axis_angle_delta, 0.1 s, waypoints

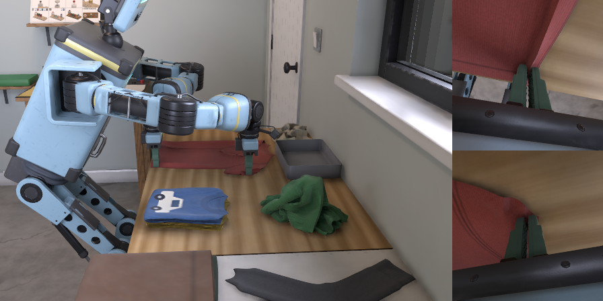R 574 -210 14, 0 0 -100, -1 -100 0, 5. L 261 -121 14, 0 1 -100, 0 -100 -1, 5. Base. Camera 415 -1544 602, 6 93 -36, 100 -6 0

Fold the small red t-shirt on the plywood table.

right position: 0.0 0.2 -0.4; rotation: 0.89 0.45 0.09 0.4; gripper: 0.7
left position: 0.1 0.1 -0.3; rotation: -0.97 -0.02 0.24 0.5; gripper: 0.7
base: 0.0 0.0 0.0
